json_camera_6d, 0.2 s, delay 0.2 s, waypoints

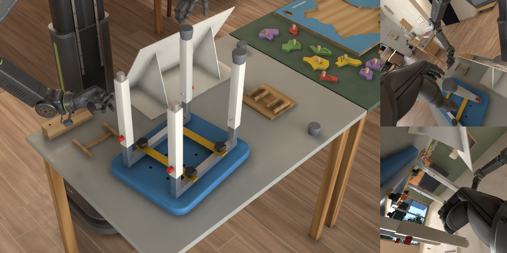R -232 -52 1608, 77 44 -46, 62 -68 38, 0, tips 18 37 67, 15 40 105, 5 37 63, -8 34 56, -18 33 50. L 7 -320 1563, -1 76 65, 92 -25 30, 69, tips 13 2 104, 18 -80 105, 3 -81 105, -10 -81 102, -23 -80 90. Base. Camera 1203, 1 -75 -66
{"right": {"position": [-0.232, -0.052, 1.608], "rotation": [0.143, 0.580, 0.802, 0.622, -0.683, 0.383], "gripper": 0.000, "thumb": [0.018, 0.037, 0.067], "index": [0.015, 0.040, 0.105], "middle": [0.005, 0.037, 0.063], "ring": [-0.008, 0.034, 0.056], "little": [-0.018, 0.033, 0.050]}, "left": {"position": [0.007, -0.320, 1.563], "rotation": [-0.391, -0.602, 0.696, 0.920, -0.246, 0.304], "gripper": 0.069, "thumb": [0.013, 0.002, 0.104], "index": [0.018, -0.080, 0.105], "middle": [0.003, -0.081, 0.105], "ring": [-0.010, -0.081, 0.102], "little": [-0.023, -0.080, 0.090]}, "base": [0.000, 0.000, 0.000]}

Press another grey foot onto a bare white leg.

{"right": {"position": [-0.232, -0.052, 1.609], "rotation": [0.142, 0.583, 0.800, 0.623, -0.681, 0.385], "gripper": 0.000, "thumb": [0.017, 0.037, 0.068], "index": [0.015, 0.040, 0.105], "middle": [0.005, 0.036, 0.063], "ring": [-0.008, 0.033, 0.056], "little": [-0.018, 0.033, 0.050]}, "left": {"position": [0.101, -0.348, 1.625], "rotation": [-0.383, -0.614, 0.690, 0.924, -0.237, 0.302], "gripper": 0.070, "thumb": [0.013, 0.002, 0.104], "index": [0.018, -0.080, 0.105], "middle": [0.003, -0.081, 0.105], "ring": [-0.010, -0.082, 0.102], "little": [-0.023, -0.082, 0.090]}, "base": [0.000, 0.000, 0.000]}
